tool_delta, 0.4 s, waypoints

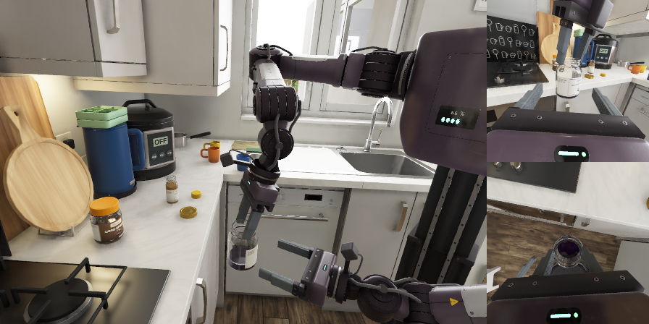R 17 338 501, -26 96 -6, -24 0 97, 54. L 88 392 460, -88 0 48, 48 0 88, 98. Camera 477, 2 34 94, 100 -4 0

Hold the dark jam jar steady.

R491489496500500499490 L500500500500500500500
